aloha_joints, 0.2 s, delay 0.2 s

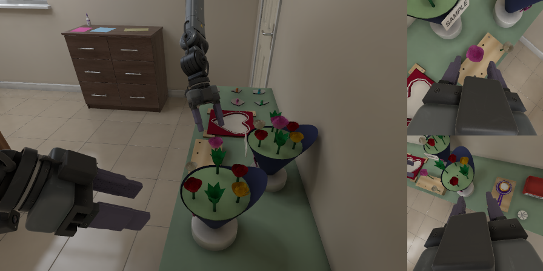R joints 67 71 -116 117 0 -8 62, 428 -209 280, 49 58 -65, 77 -64 0, 50. L joints 24 64 -87 112 4 -27 52, 344 221 149, 49 -34 -80, -62 -79 -4, 62. Torso joints 646. Base. Camera 620 -358 559, -38 72 -58, 88 47 0
[0.425, 1.122, -1.526, 1.955, 0.078, -0.478, 0.910, 0.66, 1.175, 1.243, -2.024, 2.047, 0.006, -0.147, 1.082, 0.53, 0.646, 0.000, 0.000, 0.000]

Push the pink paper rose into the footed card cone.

[0.456, 1.032, -1.559, 1.843, 0.086, -0.450, 0.924, 0.63, 1.176, 1.243, -2.024, 2.049, 0.005, -0.147, 1.082, 0.53, 0.645, 0.000, 0.000, 0.000]
